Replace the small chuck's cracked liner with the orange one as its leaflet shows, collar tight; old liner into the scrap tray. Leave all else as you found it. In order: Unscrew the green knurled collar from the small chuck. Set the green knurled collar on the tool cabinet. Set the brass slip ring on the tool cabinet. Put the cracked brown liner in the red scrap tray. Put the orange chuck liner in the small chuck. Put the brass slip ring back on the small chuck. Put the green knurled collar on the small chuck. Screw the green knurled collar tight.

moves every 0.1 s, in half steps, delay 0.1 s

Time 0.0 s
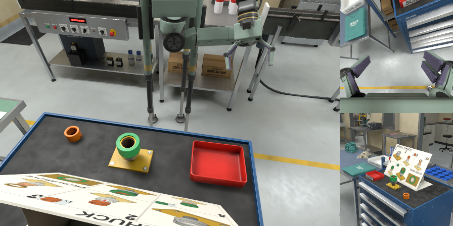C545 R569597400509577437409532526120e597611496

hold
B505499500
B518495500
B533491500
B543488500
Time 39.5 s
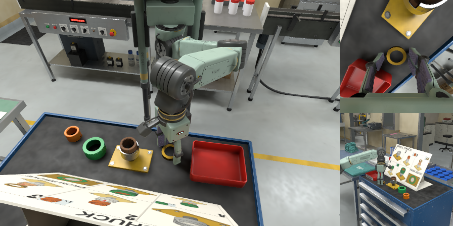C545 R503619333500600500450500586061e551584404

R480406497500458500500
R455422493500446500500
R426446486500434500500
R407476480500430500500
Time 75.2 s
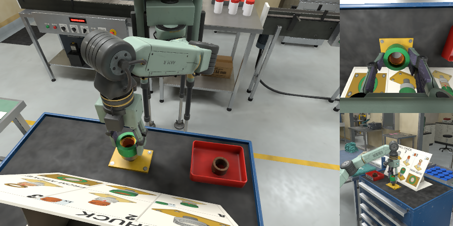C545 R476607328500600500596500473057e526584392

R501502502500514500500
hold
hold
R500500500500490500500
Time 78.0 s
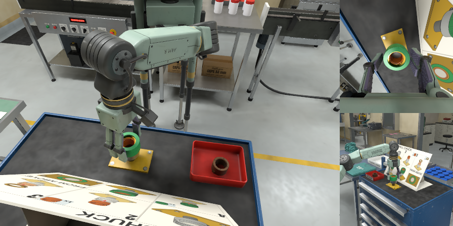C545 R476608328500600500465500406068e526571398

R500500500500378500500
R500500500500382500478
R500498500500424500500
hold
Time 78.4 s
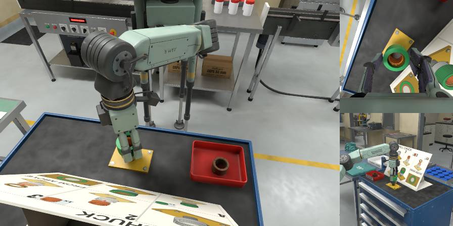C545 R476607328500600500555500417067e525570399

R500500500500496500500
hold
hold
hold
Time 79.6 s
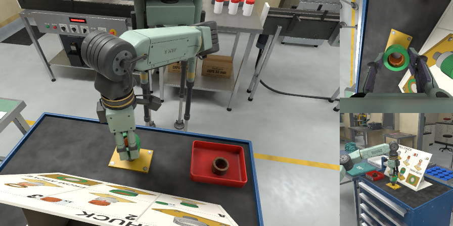C545 R476607328500600500497500400057e526573398

R500500500500622500500
R500500500500624500500
R500502500500624500500
R500500500500622500500
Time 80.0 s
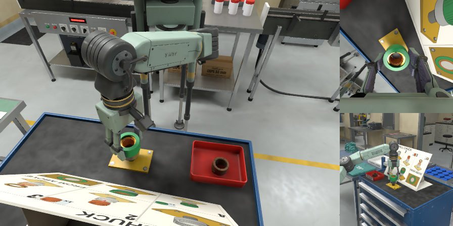C545 R476608327500600500428500430057e527575396

R498500501500622500500
R498500501500624500500
R498500501500622500500
R498500501500622500500
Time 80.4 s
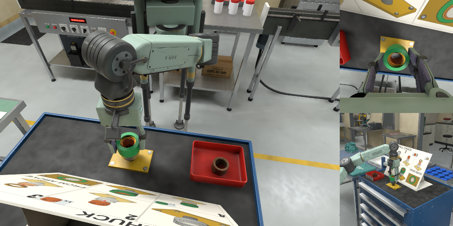C545 R476608327500600500403500523057e527579395

R500502503500622500500
R500502503500622500500
R500500503500624500500
R500502503500626500500
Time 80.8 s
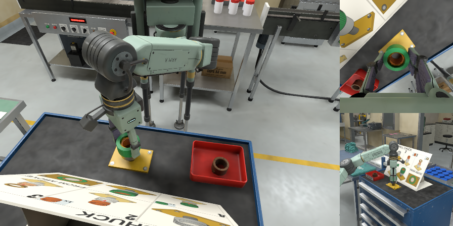C545 R476608327500600500455500589057e527581394

R500502503499624498500
R500502503499622498500
R500500503499624498500
R501500502500624500500e502496503
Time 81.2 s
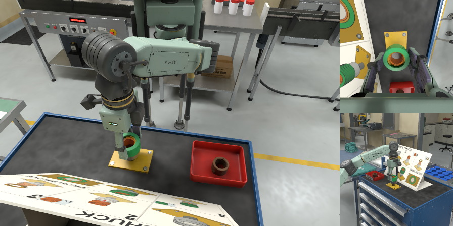C545 R476608328500600500530500595057e527583393

R501500502500622500500
R501500502500622500500
R501500502500624500500
R501500502500624500500
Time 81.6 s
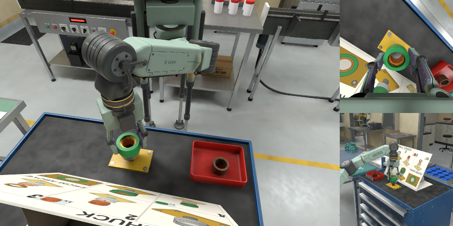C545 R476608328500600500596500526057e527583393

R501500502500618500500
R501500502500582500500
R501500502500540500511
R501500502500512500500
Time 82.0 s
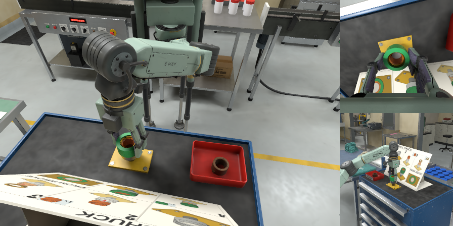C545 R476608328500600500591500459057e527585392

hold
hold
R500502500500492500500
R500500500500452500500
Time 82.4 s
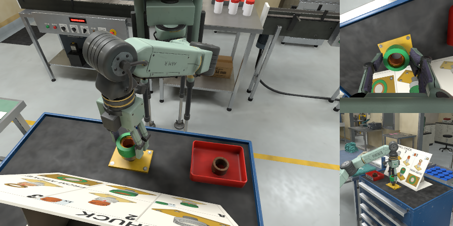C545 R476608328500600500590500457068e527585392

R500500500500408500500
R499500498500384500500
R500500500500380500500
R500500500500380500500
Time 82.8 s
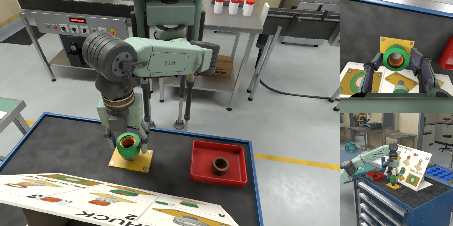C545 R476608328500600500598500519068e527583393

R500500500500378500500
R499500498500380500500
R500500500500382500500
R500500500500380500500
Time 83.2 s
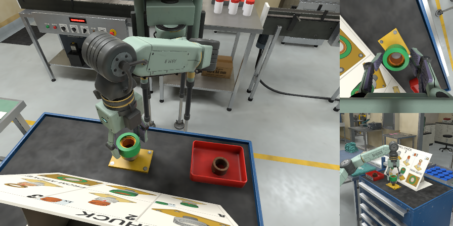C545 R476608328500600500549500587068e527581394

R500498500498378501500
R500498500498378501500
R500500500500380500500
R500500500500382500500
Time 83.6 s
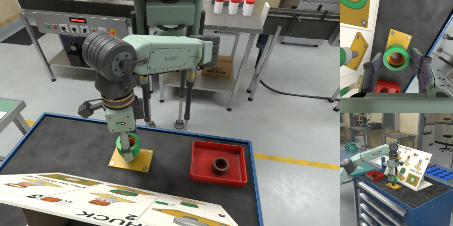C545 R476608328500600500465500594068e527578395

R500500500500382500500
R500500500500380500500
R502500499500388500478
R500500500500426500500
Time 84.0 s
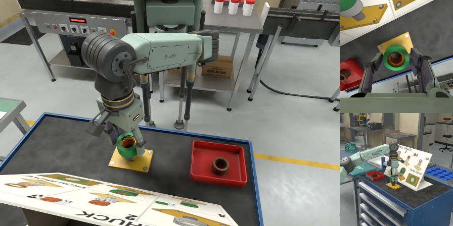C545 R476608328500600500406500535068e527575397

hold
R500500500500496500500
hold
hold
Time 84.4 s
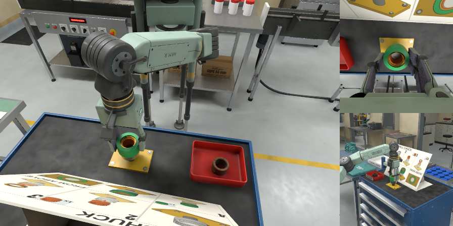C545 R476608328501600500401500514057e527575397

hold
hold
hold
hold
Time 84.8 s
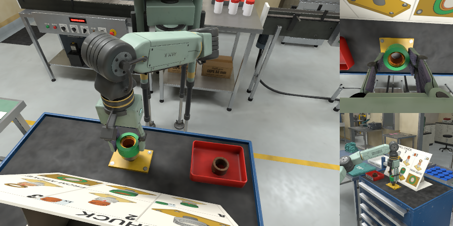C545 R476608328501600500401500514057e527575397

R500500500500546500500
R500500500500592500500
R500500500500616500500
R500500500500616500500
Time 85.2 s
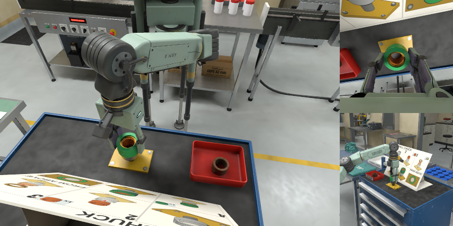C545 R476608328500600500410500544057e527576396

R500500500500616500500
R500500500500616500500
R500500500500618500500
R500500500500616500500
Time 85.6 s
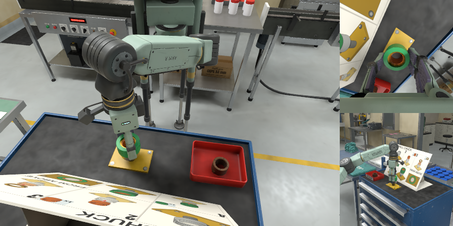C545 R476608328500600500482500598057e527580395

R500500500500616500500
R500500500500614500500
R500500500500598500500
R498500501500580500500
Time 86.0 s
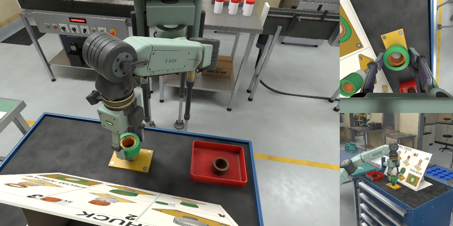C545 R476608327500600500552500586057e527581394

R498500501500562500500
R498500501500550500500
R500500500500542500500
R500500500500540500500
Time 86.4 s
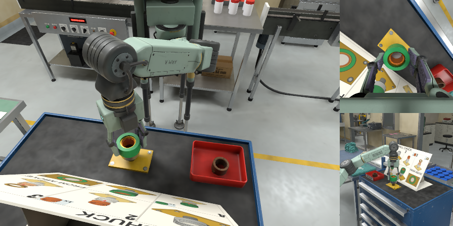C545 R476608327500600500585500552057e527582393

R500500500500538500500
R498500501500536500500
R500500503500536500500
R500500503500532500500
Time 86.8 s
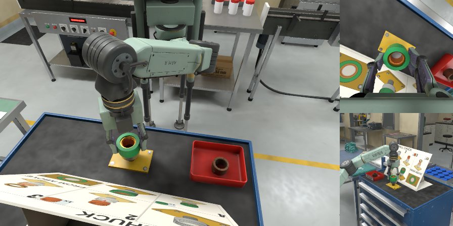C545 R476608327500600500596500527057e527583393

R500500500500520500500
hold
hold
R502500499500504500513
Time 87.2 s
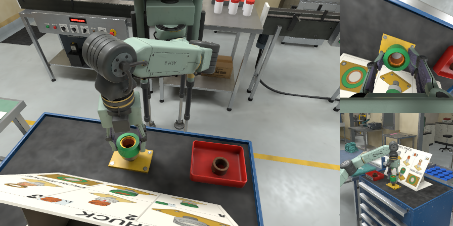C545 R476608328500600500599500517057e527583393

hold
hold
hold
R500496500500500500515
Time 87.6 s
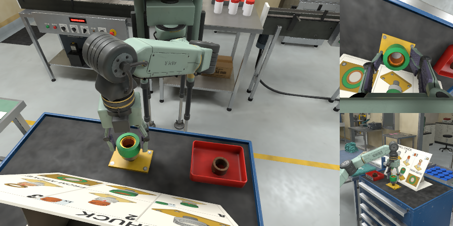C545 R476608328500600500599500515070e527583393

R500474500
R500450503497498500500
R500440514485488503500
R504446529473476507500
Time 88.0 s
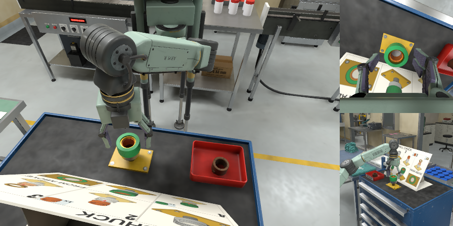C545 R476603328500600500599500516085e525581393

R511458539462468512500
R510468545459464515500
R509474547457462519500
R507476547457464523500
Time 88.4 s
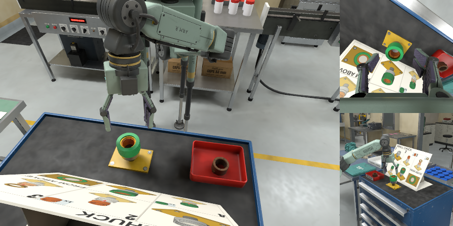C545 R478593336495596471592516536085e546576405

R508476546459466525500e581510555
R509476543461468525500
R508480539469474525500
R505486528477482519500
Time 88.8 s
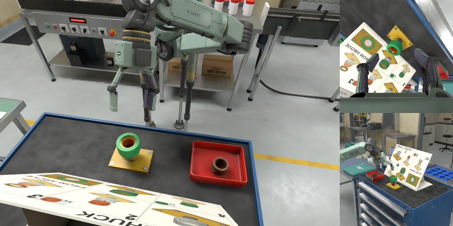C545 R479589344491583445578540548085e558577414

R503492515487490512500
hold
R500500500
hold
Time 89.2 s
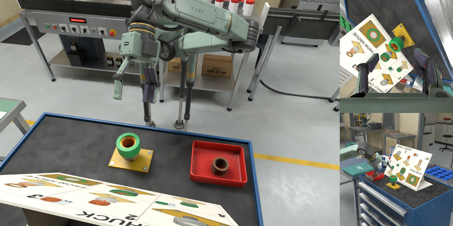C545 R480587348488575435569553549085e563578419

hold
hold
hold
hold
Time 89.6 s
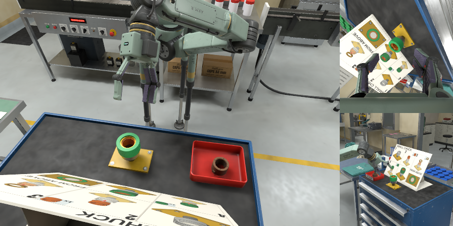C545 R480587348488575435569553549085e563578418

hold
hold
hold
hold
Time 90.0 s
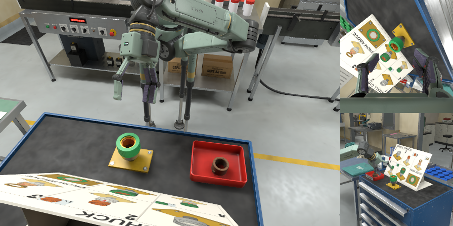C545 R480587348488575435570553549085e563578418

done
